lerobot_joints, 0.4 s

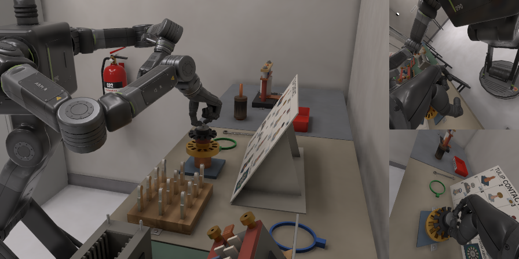R joints 67 35 -61 95 67 -70 8, 527 -91 1043, 0 0 -100, 71 70 0, 2, tips 18 34 106, 19 58 108, 7 45 64, -10 42 57, -22 41 52. L joints 88 42 -80 108 121 -77 -56, 342 80 1102, 0 0 -100, 51 86 0, 29, tips 16 -16 107, 16 -78 108, 6 -43 74, -10 -40 66, -21 -39 59. Torso joints 378. Base. Camera 554 -1136 1430, -5 93 -36, 100 5 -1
{"right_j1.pos": 67.0, "right_j2.pos": 34.9, "right_j3.pos": -60.6, "right_j4.pos": 95.3, "right_j5.pos": 66.7, "right_j6.pos": -69.9, "right_j7.pos": 8.2, "right_grip.pos": 2, "right_thumb_x.pos": 17.6, "right_thumb_y.pos": 33.9, "right_thumb_z.pos": 106.1, "right_index_x.pos": 18.8, "right_index_y.pos": 57.8, "right_index_z.pos": 107.7, "right_middle_x.pos": 6.8, "right_middle_y.pos": 44.6, "right_middle_z.pos": 64.5, "right_ring_x.pos": -9.7, "right_ring_y.pos": 41.6, "right_ring_z.pos": 57.5, "right_little_x.pos": -21.6, "right_little_y.pos": 41.3, "right_little_z.pos": 52.2, "left_j1.pos": 88.1, "left_j2.pos": 41.9, "left_j3.pos": -80.2, "left_j4.pos": 108.3, "left_j5.pos": 121.2, "left_j6.pos": -76.9, "left_j7.pos": -55.8, "left_grip.pos": 31, "left_thumb_x.pos": 16.2, "left_thumb_y.pos": -16.3, "left_thumb_z.pos": 106.9, "left_index_x.pos": 16.5, "left_index_y.pos": -78.1, "left_index_z.pos": 107.8, "left_middle_x.pos": 6.1, "left_middle_y.pos": -43.5, "left_middle_z.pos": 74.0, "left_ring_x.pos": -9.7, "left_ring_y.pos": -40.3, "left_ring_z.pos": 66.1, "left_little_x.pos": -21.4, "left_little_y.pos": -38.9, "left_little_z.pos": 59.4, "t1.pos": 377.8, "forward.pos": 0.0, "left.pos": 0.0, "turn_left.pos": 0.0}

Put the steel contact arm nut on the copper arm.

{"right_j1.pos": 66.7, "right_j2.pos": 28.1, "right_j3.pos": -63.6, "right_j4.pos": 102.1, "right_j5.pos": 38.1, "right_j6.pos": -92.0, "right_j7.pos": 61.9, "right_grip.pos": 0, "right_thumb_x.pos": 18.3, "right_thumb_y.pos": 36.7, "right_thumb_z.pos": 104.5, "right_index_x.pos": 19.2, "right_index_y.pos": 54.0, "right_index_z.pos": 105.7, "right_middle_x.pos": 6.8, "right_middle_y.pos": 44.7, "right_middle_z.pos": 64.4, "right_ring_x.pos": -9.8, "right_ring_y.pos": 41.8, "right_ring_z.pos": 57.2, "right_little_x.pos": -20.9, "right_little_y.pos": 41.0, "right_little_z.pos": 52.5, "left_j1.pos": 88.0, "left_j2.pos": 41.8, "left_j3.pos": -80.2, "left_j4.pos": 108.1, "left_j5.pos": 121.2, "left_j6.pos": -76.9, "left_j7.pos": -55.9, "left_grip.pos": 31, "left_thumb_x.pos": 16.2, "left_thumb_y.pos": -16.1, "left_thumb_z.pos": 106.9, "left_index_x.pos": 16.5, "left_index_y.pos": -78.2, "left_index_z.pos": 107.8, "left_middle_x.pos": 6.1, "left_middle_y.pos": -43.4, "left_middle_z.pos": 73.2, "left_ring_x.pos": -9.7, "left_ring_y.pos": -40.3, "left_ring_z.pos": 66.2, "left_little_x.pos": -21.5, "left_little_y.pos": -38.9, "left_little_z.pos": 59.8, "t1.pos": 377.6, "forward.pos": 0.1, "left.pos": 0.0, "turn_left.pos": 0.0}
